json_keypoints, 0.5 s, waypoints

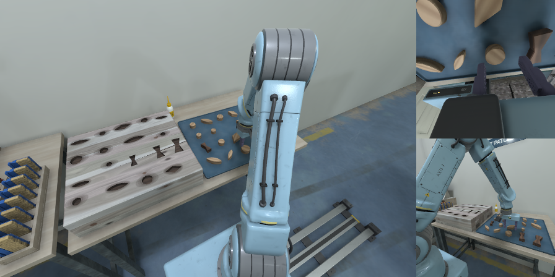R 428 -230 61, 0 0 -100, -1 -100 0, 53. Base. Camera 12 148 629, 63 -32 -71, -45 -89 0
{"arm": {"points": [427.8, -230.3, 180.7, 428.6, -193.7, 60.7, 428.2, -266.7, 60.7]}, "base": [0.0, 0.0, 0.000]}

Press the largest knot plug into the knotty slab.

{"arm": {"points": [424.0, -226.1, 164.7, 424.9, -189.7, 44.7, 424.4, -262.7, 44.7]}}
